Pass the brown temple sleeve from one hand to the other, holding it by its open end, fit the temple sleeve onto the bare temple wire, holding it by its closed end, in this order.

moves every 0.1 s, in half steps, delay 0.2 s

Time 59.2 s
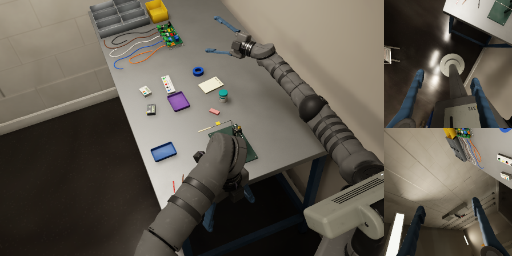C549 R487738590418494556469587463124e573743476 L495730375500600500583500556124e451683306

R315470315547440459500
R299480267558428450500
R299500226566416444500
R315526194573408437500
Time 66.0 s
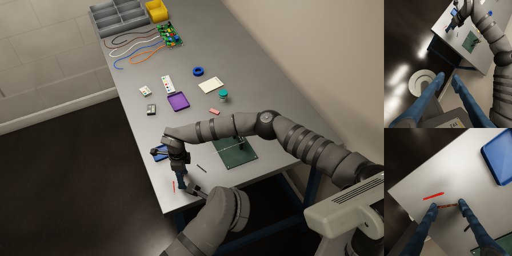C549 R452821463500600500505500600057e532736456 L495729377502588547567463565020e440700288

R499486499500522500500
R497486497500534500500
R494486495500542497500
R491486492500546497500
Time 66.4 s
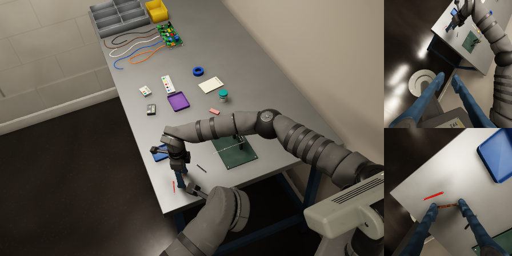C549 R452819463500600500511500599057e533735456 L495729377502588547567463565020e440700288

R487488490500548497500
R486492489501548499500
R486492489501548499500
R484494488501550499500
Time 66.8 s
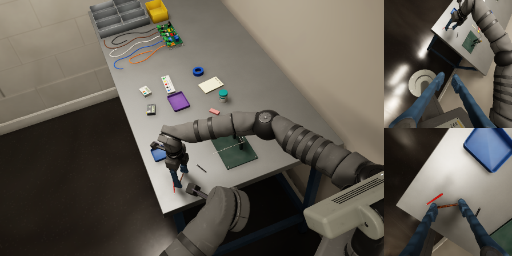C549 R450817462501600500536500593057e531735455 L495729377502588547567463565020e440700288

R484496488501550499500
R484498488501550499500
R485498486501548499500
R486498489501548499500
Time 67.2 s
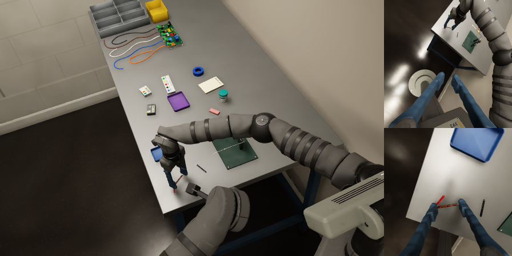C549 R448816460502600500560499580057e528735452 L495729377502588547567463565020e440700288

R484498488501548499500
R484500488501548499500
R484502488503548500500
R484504488503548500500
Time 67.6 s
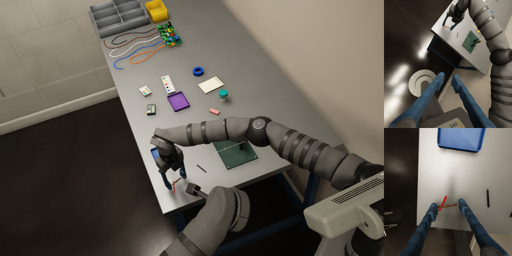C549 R445816458503600500579498561057e525735449 L495729377502588547567463565020e440700288

R486506489503550500500
R487508490501550499500
R490508490501548499500
R493508493501544499500
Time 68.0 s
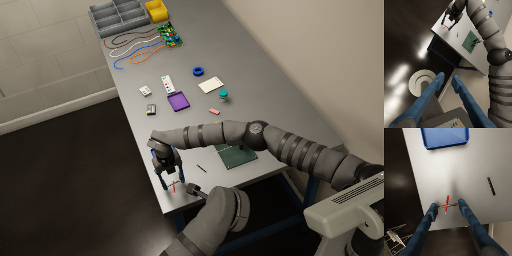C549 R443816457503600500593497537057e522737445 L495729377502588547567463565020e440700288

R496508496501538499500
R499506499501526499500
hold
hold
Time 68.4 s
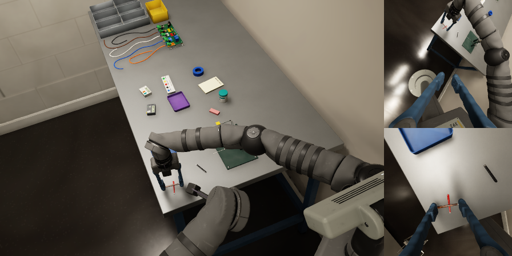C549 R442818455504600500599496514057e520738442 L495729377502588547567463565020e440700288

hold
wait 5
R499506499
R499512499
R500514497
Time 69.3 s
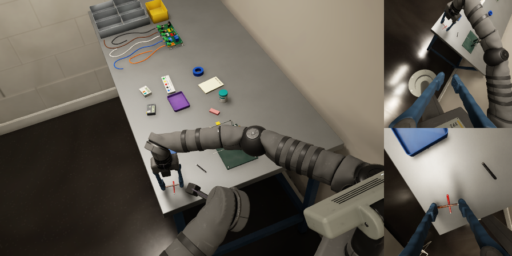C549 R442818456505600500599495510057e520738442 L495729377502588547567463565020e440700288

R499510499500500500511
hold
hold
hold
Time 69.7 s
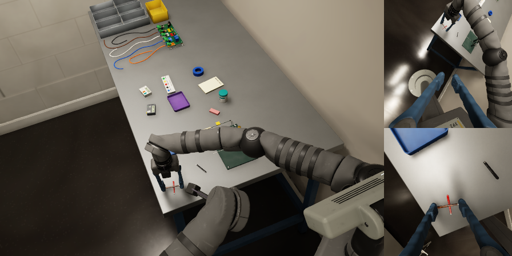C549 R442820455505600500599495510057e519739441 L495729377502588547567463565020e440700288

hold
hold
R500498500500500503500
R500488500500500506500
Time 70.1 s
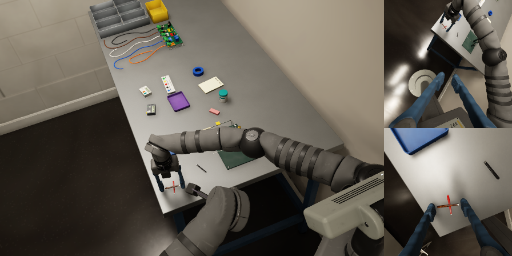C549 R441820455505600500599495510068e519740441 L495729377502588547567463565020e440700288

R500476500499494510500
R500476500497462509500
R500484500497424506500
R500496500499388501500
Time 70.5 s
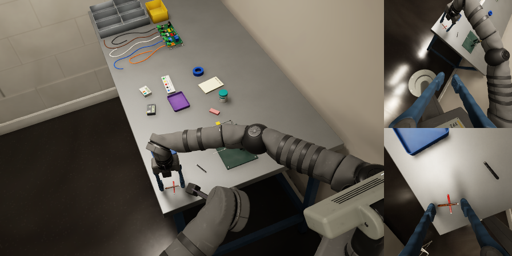C549 R441818455501600500599499512068e521738444 L495729377502588548567463565020e440700288

R500500500500366500460
R500500500500358500460
R500498500500354500460
R500500500500352500500
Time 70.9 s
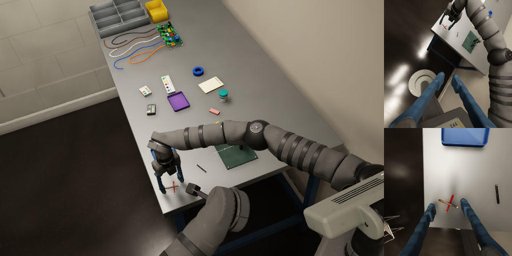C549 R441817455500600500576500565068e523737446 L495729377502588547567463565020e440700288

R501500499500360500500
R513502501500398500500
R527504503500442500460
R537506507500478500471
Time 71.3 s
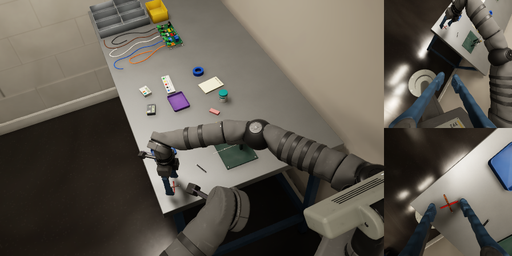C549 R441817455501600500506500600057e522735446 L495729377502588547567463565020e440700288

R540506507
R530504506
hold
hold
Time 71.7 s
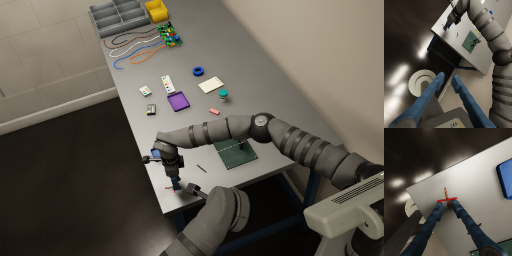C549 R447818456500600500490500599017e527734451 L495729377502588548567463565020e440700288

hold
hold
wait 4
R500508500
R500516500500498500500
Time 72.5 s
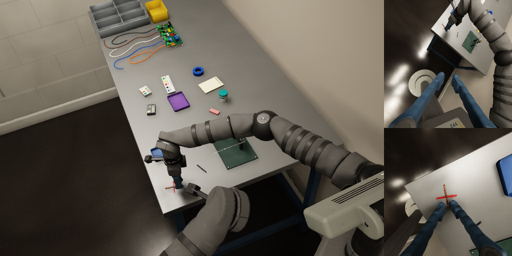C549 R448818456501600500490500599015e529734453 L495729377502588547567463565020e440700288

R501522501
R501522501
R500516500
R500510500
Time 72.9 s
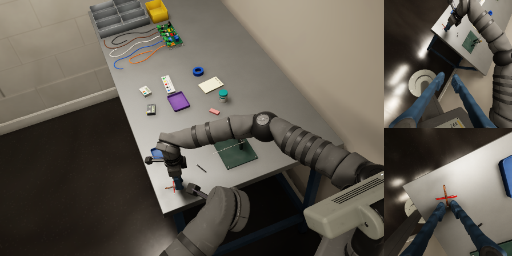C549 R448820456501600500489500599015e529735453 L495729377502588547567463565020e440700288

hold
hold
R500500500500500500485
hold
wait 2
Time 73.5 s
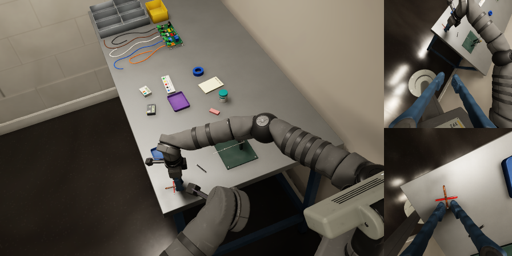C549 R448822456501600500489500599015e529736453 L495729377502588547567463565020e440700288

hold
hold
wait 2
R500490500 L489512517507498498500
R501478501500498503500 L477528536514494497500
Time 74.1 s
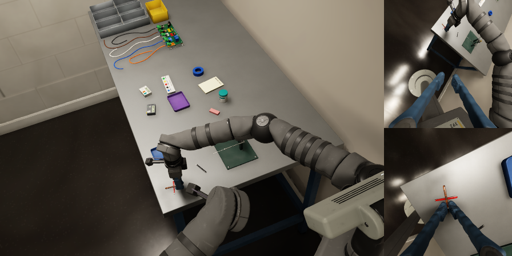C549 R448822456501600500489500599004e529736453 L495729377502588547567463565020e440700288

R506460503497494506500 L461548559522490494500
R511450505495490511500 L450560577528488491500
R520446508493488513500 L445570588532488489500
R524446509492486514500 L441572592532488489500
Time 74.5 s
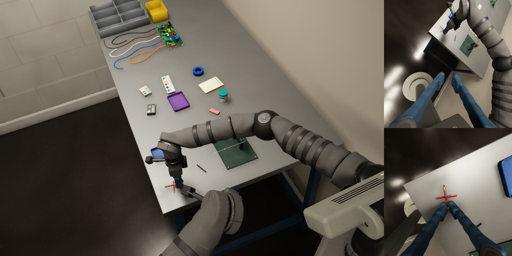C549 R449818457499600500487500599004e530734454 L491734383502584554564457564020e439704287

R530448512492486514500 L441574595532488489500
R533450515492486514500 L441574595534488488500
R537452516495486514500 L442574597534488488500e496624504
R540456516495486514500 L442574597535488486500
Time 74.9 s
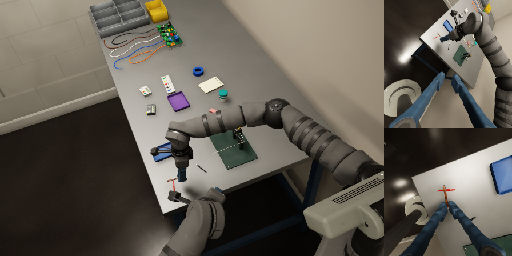C549 R453809458491599496480502598004e539730462 L482745397504574568556443559020e436720287

R541458514495486514500 L444574598534488488500
R543460516493486516500 L444574598535490486500
R544462517493486516500 L445574599535490486500
R546464518495486514500 L445574599535490486500
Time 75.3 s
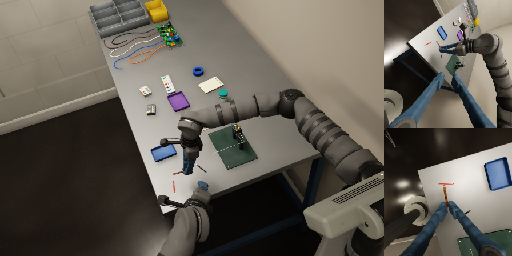C549 R459802461483598492472503596004e551727469 L473757413504560580548429551020e435739288

R546464518495486514500 L449574601533492485500
R546466518496486516500 L451572602533492485500
R543468516496486516500 L455572603533492485500
R539470514496488516500 L462570604533492485500
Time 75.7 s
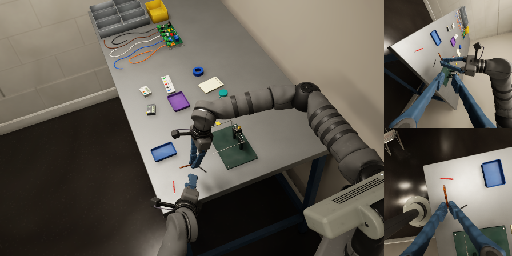C549 R466796464475596488464503593004e564726474 L465769429505545589540417539020e439758292

R526474511498488514500 L469566600535492483500
R516482507498490511500 L480556591535494483500
R506488503497492509500 L491540574531494485500
L500526555526496486500
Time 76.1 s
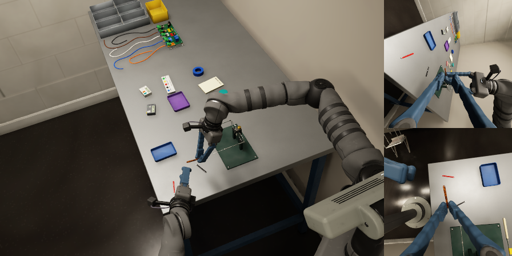C549 R472791466468593485458501591004e575726477 L459780445505528596530408525020e447773299

L502512532520496491500
hold
hold
hold
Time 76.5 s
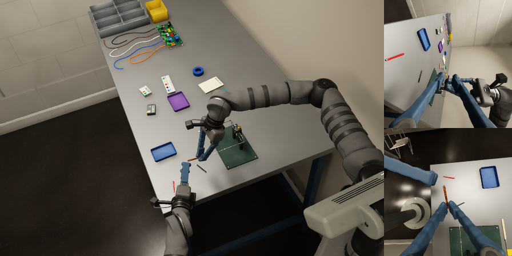C549 R472790466466592483455500589004e578727478 L459784454505514599523404513020e454783306

L500500500500500500500
L500500500
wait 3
L512504522
L521506542
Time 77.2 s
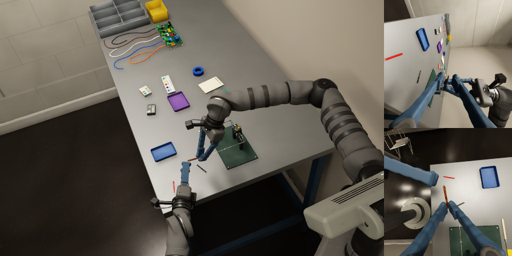C549 R472790466466592483455500590004e578727478 L459784454505513599523403511020e455785306

L526508552
L518506545
L508504529
L505502518
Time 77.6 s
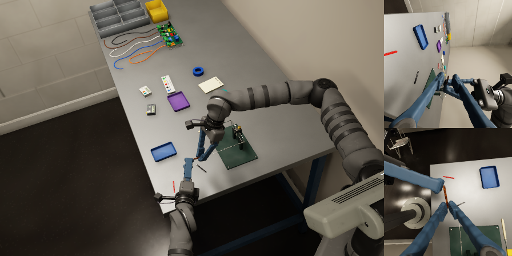C549 R472790466466592483455500590004e578727478 L462785460505513599523403511020e457785311

L502502510
hold
hold
hold
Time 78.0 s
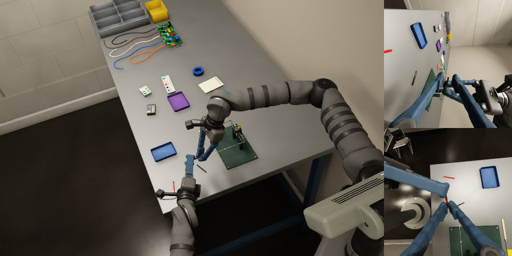C549 R472790466466592483455500590004e578727478 L462785463505513599523403511020e459785315

L500500500500500500480
hold
hold
hold
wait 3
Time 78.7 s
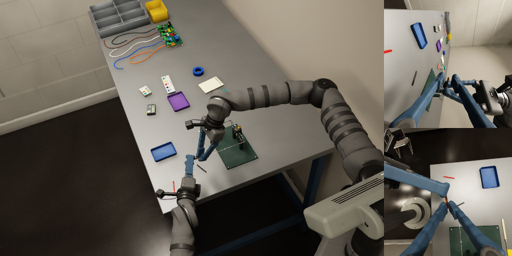C549 R472790466466592483455500590004e578727478 L462785463505513599523403511009e459785315

hold
hold
hold
R500500500500500500534
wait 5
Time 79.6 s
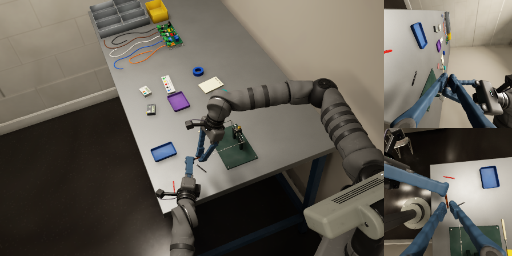C549 R472790466466592483455500590019e578727478 L462785463505513599523403511003e459785315

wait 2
R510496504501500499500
R524490512503500494500
R547478525504500493500 L496502502
R568466539505500489500 L490506505
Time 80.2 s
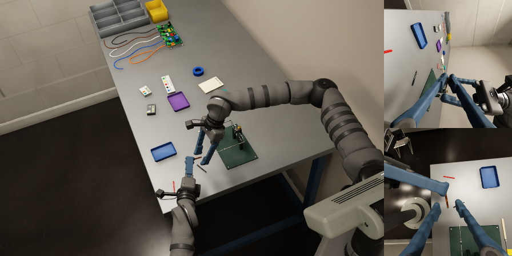C549 R473790466466593483455500590040e578727478 L462785463505513599523403511003e459785315

R581456551507500487500 L493518516501502496500
R585450558507500487500 L508530529505504486500
R584448563508500486500 L524542545509508478500
R581446568507500484500 L535548550512510473500
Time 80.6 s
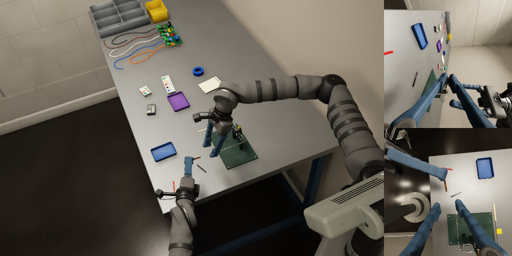C549 R483785472471595486455500590040e584723478 L461787464505512599522403511003e458784316

R574444567507500484500 L535550547512510473500
R566448564507500484500 L532548539512510473500
R551456554507500487500 L528540529511508477500
R537466543507500487500 L522530521
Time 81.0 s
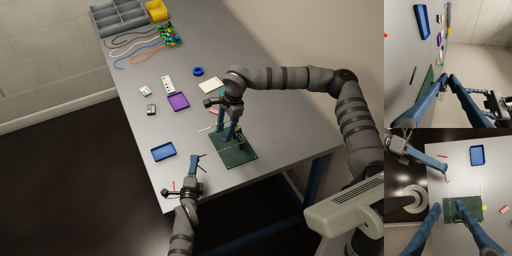C549 R496776483479597489456500590040e592718478 L467795472512505599508400504003e457777324

R523478528 L514520511
R513486515504500493500 L509512505
hold
L501502501
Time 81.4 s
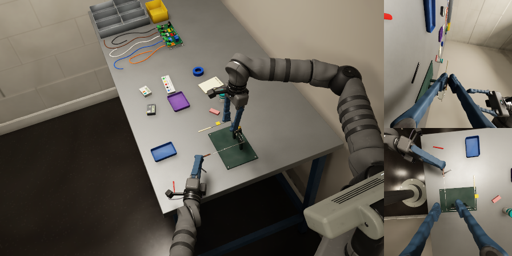C549 R502771490484598492456500590040e594715478 L470799475515500599500400500003e458772331

hold
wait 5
L504500501
L506500503499502501500
L509500503
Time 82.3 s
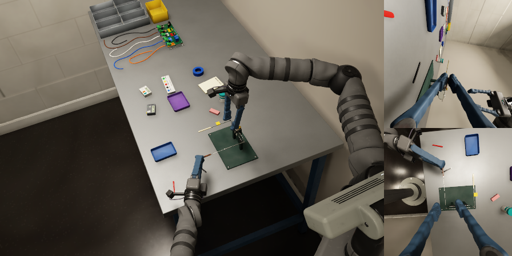C549 R502770490486599493456500590040e593714478 L471800475515500599500400500003e459773332

L507500504
L506500503
L506500503
L504500501
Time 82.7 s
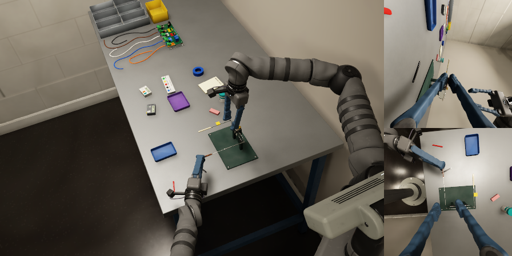C549 R502770490486599493456500590040e593714478 L472800476516501599501400500003e459772332

L506500503
hold
L504500501
hold
